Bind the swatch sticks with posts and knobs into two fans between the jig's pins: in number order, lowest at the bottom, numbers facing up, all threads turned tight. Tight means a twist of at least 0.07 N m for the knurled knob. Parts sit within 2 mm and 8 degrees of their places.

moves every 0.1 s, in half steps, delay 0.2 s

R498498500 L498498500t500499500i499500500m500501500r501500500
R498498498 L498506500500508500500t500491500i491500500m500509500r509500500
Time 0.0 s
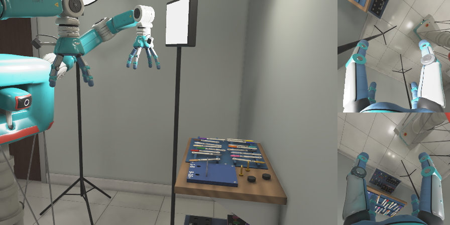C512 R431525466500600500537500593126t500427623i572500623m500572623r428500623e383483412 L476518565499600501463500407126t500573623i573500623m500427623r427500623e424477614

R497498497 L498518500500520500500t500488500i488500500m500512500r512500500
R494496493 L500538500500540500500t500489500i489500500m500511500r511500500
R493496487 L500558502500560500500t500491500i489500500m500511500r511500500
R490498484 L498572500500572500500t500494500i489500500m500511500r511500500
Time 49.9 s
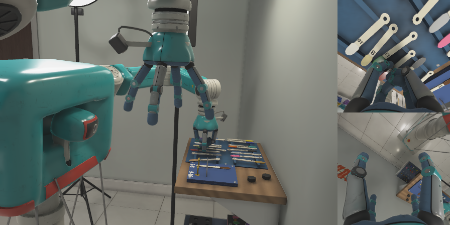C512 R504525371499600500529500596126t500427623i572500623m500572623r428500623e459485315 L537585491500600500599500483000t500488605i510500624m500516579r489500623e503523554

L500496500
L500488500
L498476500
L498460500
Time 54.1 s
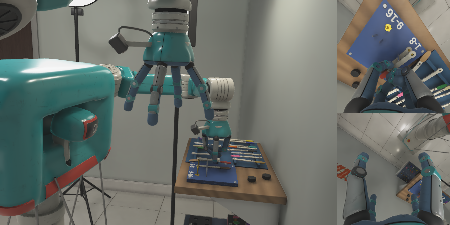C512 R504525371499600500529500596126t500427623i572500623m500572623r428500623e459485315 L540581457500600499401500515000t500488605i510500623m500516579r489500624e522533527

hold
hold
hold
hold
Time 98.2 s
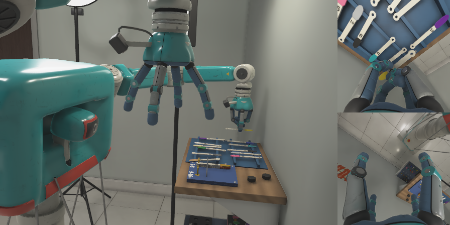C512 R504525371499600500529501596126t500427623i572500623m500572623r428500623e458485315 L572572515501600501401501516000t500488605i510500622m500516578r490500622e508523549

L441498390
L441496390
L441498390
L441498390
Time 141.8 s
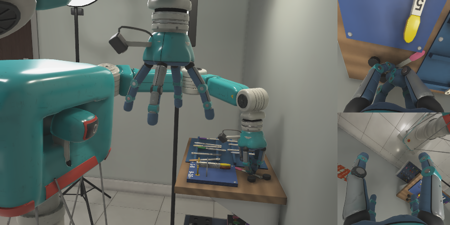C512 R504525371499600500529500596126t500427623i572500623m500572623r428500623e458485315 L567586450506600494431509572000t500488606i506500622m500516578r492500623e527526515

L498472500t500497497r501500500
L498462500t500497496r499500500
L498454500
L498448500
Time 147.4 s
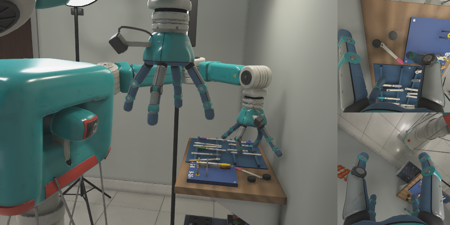C512 R504525371499600500529500596126t500427623i572500623m500572623r428500623e458484315 L565571455500600500424500435055t500540620i596500609m500472612r403500608e526516516

Lt500490494m500505500
Lt500492497m500505500
Lt500494499
Lt500495499
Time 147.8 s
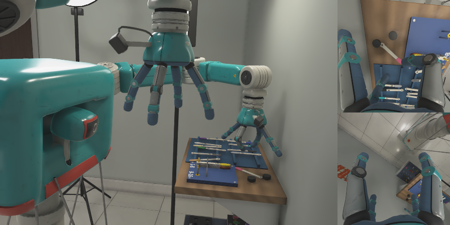C512 R504525371499600500529500596126t500427623i572500623m500572623r428500623e458484315 L565571455500600500424500435033t500527612i596500609m500480612r403500608e526516516

Lt500496500m500502500
Lt500497499m500502499r501500501
Lt500493496i499500501m500510494r503500502
Lt500488493i496500503m500517488r505500504
Lt500498501i500500499m500499501r500500499
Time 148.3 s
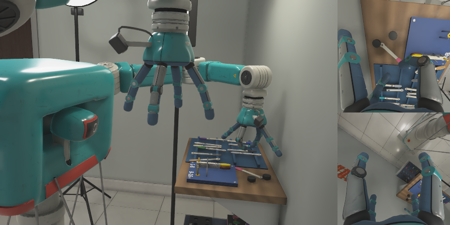C512 R504525371499600500529500596126t500427623i572500623m500572623r428500623e458484315 L565571455500600500424500435025t500521611i596500609m500483611r403500608e526516516

Lt500500502i501500499m500498502r499500499
Lt500504505m500489507r497500498
L498498500t500501502r499500499
L500502500r499500499
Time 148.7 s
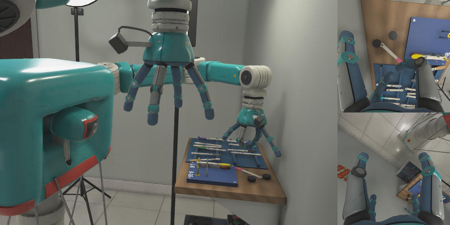C512 R504525371499600500529500596126t500427623i572500623m500572623r428500623e458484315 L565571455500600500424500435014t500516610i595500609m500489608r405500609e526516516

L500508500m500498501
L500514502
L498516500i501500499
L498518500
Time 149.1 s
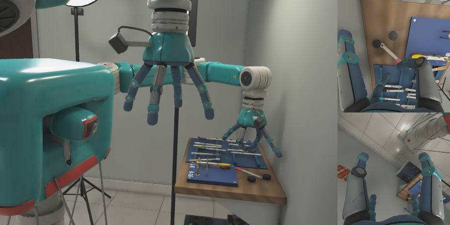C512 R504524371499600500529500596126t500427623i572500623m500572623r428500623e458484315 L566572455500600500424500436020t500517611i596500609m500483611r404500608e526517516

L500518500
L500518500
L500520500
L500520500
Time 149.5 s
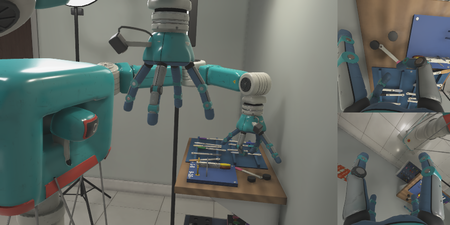C512 R504525371499600500529500596126t500427623i572500623m500572623r428500623e458484315 L565577455500600500423500436020t500517611i596500609m500483611r404500608e526519516

L500518502i502500498
L500518502
L500516500
L500510500
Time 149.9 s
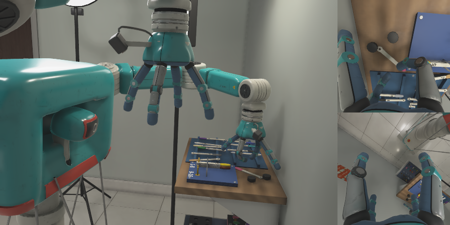C512 R504524371499600500529500596126t500427623i572500623m500572623r428500623e458484315 L566581455500600500423500436020t500517611i595500609m500483611r404500608e526522516

L500504502i502500499
hold
Li502500498
Li501500499
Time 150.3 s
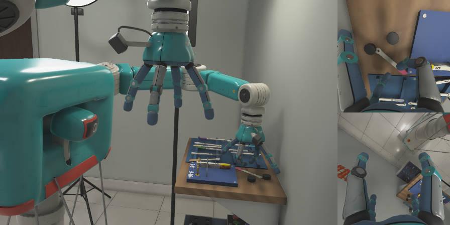C512 R503524371499600500529500596126t500427623i572500623m500572623r428500623e458484315 L565584455500600499423500436020t500517611i596500609m500483611r404500608e526523516

Li500500499
Li500500499
hold
Li505500496
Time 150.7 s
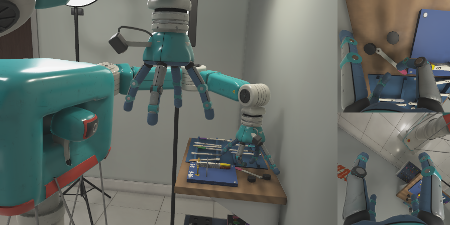C512 R504525371499600500529500596126t500427623i572500623m500572623r428500623e458484315 L566584455500600500423500436020t500517611i594500611m500483611r404500608e526523516

Li504500497
L498498498
L500500498i502500499
L500506500i502500498
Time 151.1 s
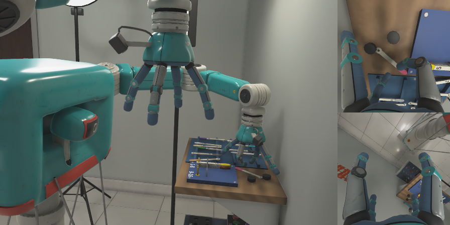C512 R504524371499600500529500596126t500427623i572500623m500572623r428500623e458484315 L566584455500600500424500435020t500517611i594500611m500483611r404500608e526523516

L500510500
L500514500i506500494
L500514498i504500496e501500496
L502514498
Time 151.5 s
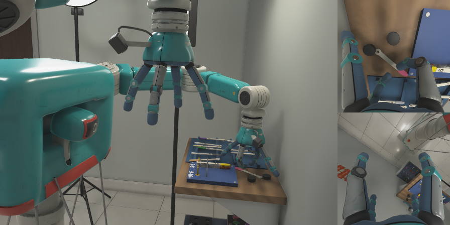C512 R504525371499600500529500596126t500427623i572500623m500572623r428500623e458484315 L566586455500600500423500436020t500517611i593500611m500483611r404500608e527524516

L502512500i504500496
L502510500i505500495
L502508500i505500494
Li506500494
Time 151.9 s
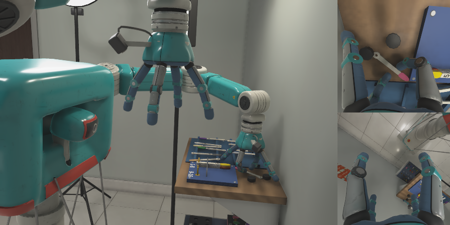C512 R504524371499600500529500596126t500427623i572500623m500572623r428500623e458485315 L566589455500600500423500436020t500517611i593500611m500483611r404500608e527524515

Li506500493
Li506500493
Li506500493
Li507500492
Lt500495500i504500496m500505500
Li503500497
Lt500495500m500505500
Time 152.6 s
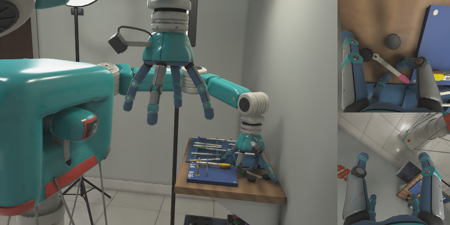C512 R503524371500600500529500596126t500427623i572500623m500572623r428500623e458485315 L566590455500600499423500436019t500516611i594500611m500484611r404500608e527525515

Lt500495500i503500497m500505500
Lt500495500m500505500
Lt500495500m500505500
Lt500495500m500506500
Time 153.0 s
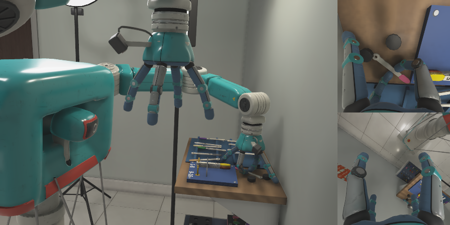C512 R504524371499600500529500596126t500427623i572500623m500572623r428500623e458485315 L566590455500600499423500436006t500509611i592500612m500490612r404500608e527525515

Lt500498498i504500497m500504497r501500501
Lt500496496i502500499m500507494r502500502
Lt500496495i499500501r504500504
Li497500502r505500504
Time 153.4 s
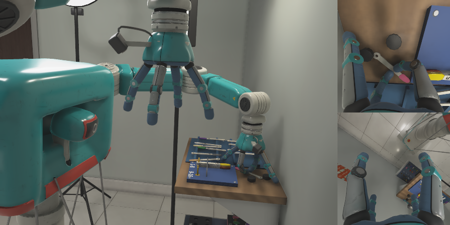C512 R503524371499600500529500596126t500427623i572500623m500572623r428500623e458485315 L566590455500600500423500436005t500509612i592500612m500490613r404500609e527525515

Li496500503r505500504
L498498500500498500500
Lt500496497i496500503m500505496r505500504
Lt500497498i497500502
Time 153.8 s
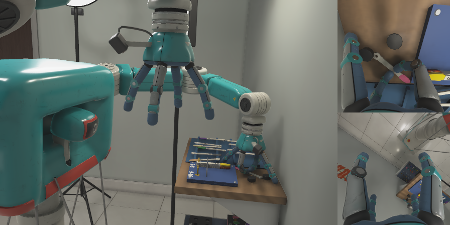C512 R504525371499600500529500596126t500427623i572500623m500572623r428500623e458485315 L566590455500600500424500435005t500509612i590500614m500490612r406500611e527525515

Lt500497497r505500504
Lt500496497i498500501m500506496
Li497500502r505500504
Li495500503
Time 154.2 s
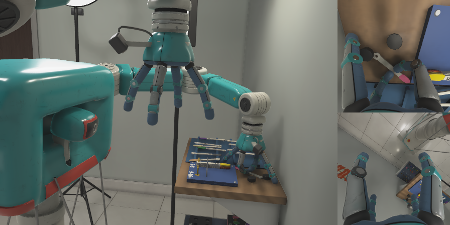C512 R504525371499600500529500596126t500427623i572500623m500572623r428500623e458485315 L566590455500600500424500435005t500509612i589500615m500490612r407500611e527525515

Li494500504
hold
L498496500
L498490500
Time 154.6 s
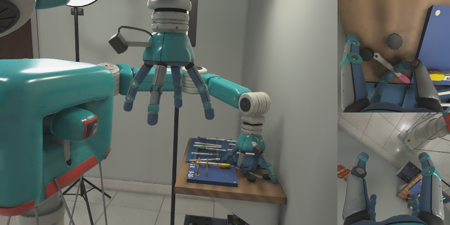C512 R504525371499600500529500596126t500427623i572500623m500572623r428500623e458485315 L566590455500600500424500435005t500509612i588500615m500490612r407500611e527525515

L498486500
L500482500m500505496r505500504
L500480500t500497498i499500500m500504497r505500503
L498480500i501500499r502500502
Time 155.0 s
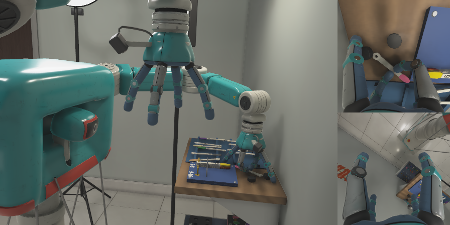C512 R504525371499600500529500596126t500427623i572500623m500572623r428500623e458485315 L566588455500600500424500435005t500509612i583500618m500490612r411500615e527524515

L498482500r499500499
L498484500i503500498r500500499
L498488500r499500499
L498492500r501500500
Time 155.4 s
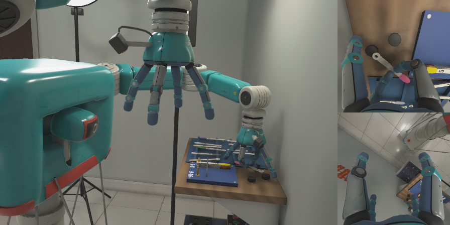C512 R504525371499600500529500596126t500427623i572500623m500572623r428500623e458485315 L566584455500600500424500435005t500509612i584500617m500490612r413500616e527522515

hold
hold
hold
L498492500
L498484500
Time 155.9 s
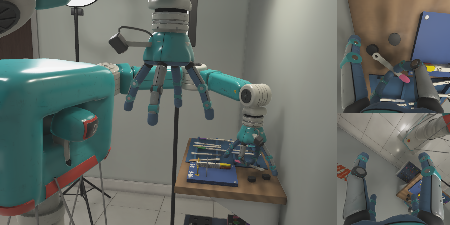C512 R504525371499600500529500596126t500427623i572500623m500572623r428500623e458485315 L566584455500600500424500435005t500509612i585500617m500490612r414500616e527522515

L498472500
L498466502
L495466507500498500500
L491470516500496500500
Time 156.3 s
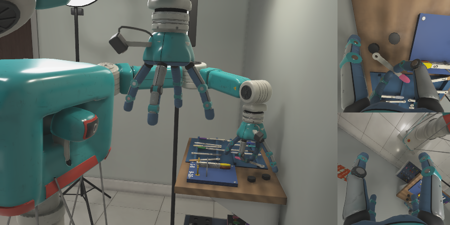C512 R504525371499600500529500596126t500427623i572500623m500572623r428500623e458485315 L566579455500600500424500435005t500509612i585500616m500490612r414500616e526520515

L485480536500490500500
L479490554500484500500
L475496563500482500500
L474496567500482500500
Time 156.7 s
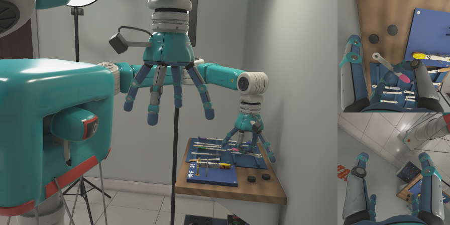C512 R504525371499600500529500596126t500427623i572500623m500572623r428500623e458485315 L563575462500600500429500430005t500509612i585500616m500490612r414500616e524517523

L474496567500482500500
L474498567500482500500
L476498567500482500500
L476498567500480500500
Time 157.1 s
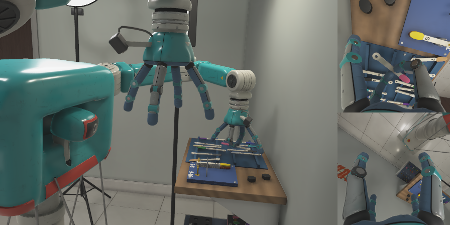C512 R504525371499600500529500596126t500427623i572500623m500572623r428500623e458485315 L558575476500600500439500421005t500509612i585500616m500490612r414500616e517515536

L474498567500480500500
L474496567500482502500
L474498567500482502500
L474498567500482500500
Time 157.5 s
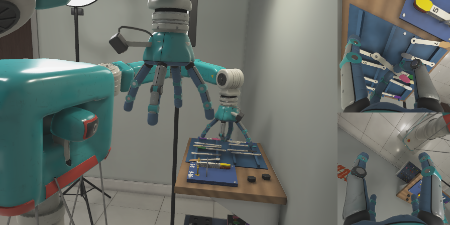C512 R504525371499600500529500596126t500427623i572500623m500572623r428500623e458485315 L553575491500600500451500413005t500509612i585500616m500490612r414500616e508513547

L474498569500480500500
L474496569500480500500
L474498567500482500500
L475498565500482500500
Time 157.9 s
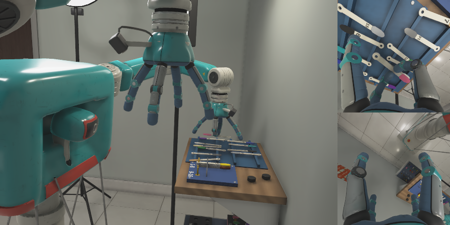C512 R504525371499600500529500596126t500427623i572500623m500572623r428500623e458485315 L548575506500600500464500407005t500509612i585500616m500490612r414500616e497510557

L478500560500484500500
L480504549500486500500
L488510529500492500500
L495516513500496500500
